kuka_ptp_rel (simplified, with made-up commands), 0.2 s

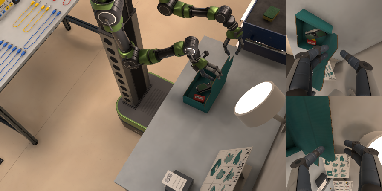R joints -24 1 116 -7 -102 21, 562 -69 315, 83 1 -56, 56 0 83, 50, tips 0 -34 145, 12 33 146, -12 33 146. L joints 4 -2 108 8 -58 -148, 554 181 231, 21 -45 -87, 90 44 -1, 30, tips 0 24 146, 12 -23 146, -12 -23 147. Torso joints 807. Base. Camera 898 -977 1832, -35 36 -86, 84 53 -12

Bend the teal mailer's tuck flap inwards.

R: PTP_REL {A1 0.02, A2 -0.25, A3 -0.54, A4 0.03, A5 0.78, A6 0.07}
R: GRIP(44.7)
R: SET_thumb({thumb_x 0.0, thumb_y 4.3, thumb_z 0.0})
R: SET_index({index_x 0.0, index_y -3.7, index_z 0.0})
R: SET_middle({middle_x 0.0, middle_y -4.0, middle_z 0.0})
L: GRIP(29.7)
